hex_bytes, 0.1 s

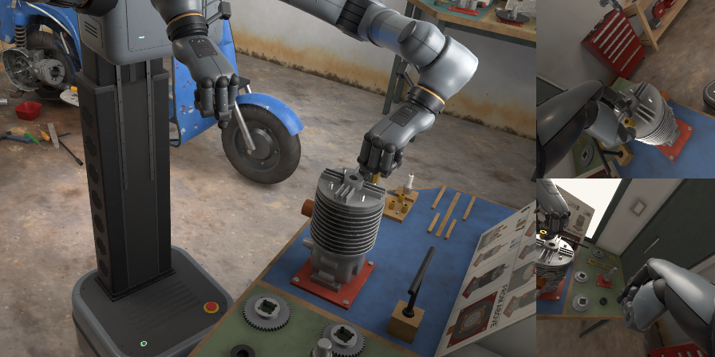R -44 411 779, 7 99 -11, 54 -13 -83, 0, tips 24 44 81, 23 47 124, 6 44 75, -13 41 67. L 241 511 819, 0 100 -1, 80 0 60, 9, tips 16 -28 124, 25 -63 125, 6 -44 72, -13 -40 65. Base. Camera 755, 5 55 83, 100 -9 0

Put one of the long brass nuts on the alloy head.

800800800800800800FFF8008008008008008008008008008008008007FC8017BD800800800E7E80080080080080080080080080080180080D800800800
